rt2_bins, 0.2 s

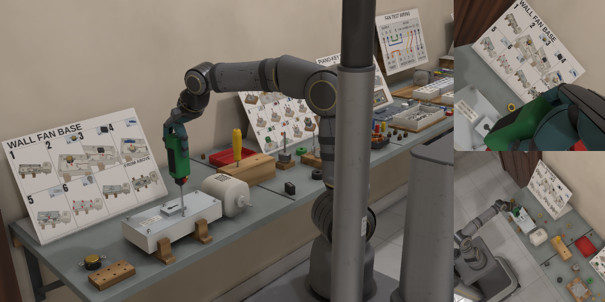R 495 80 261, -4 2 -100, 100 1 -4, 36, tips 13 14 105, 17 63 105, 3 63 106. Base. Camera -455 760 703, 70 -62 -36, -68 -73 -5

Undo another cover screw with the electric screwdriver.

0 128 128 124 128 128 128 188 128 128 128 128 128 128 128 128 128 128 128 128
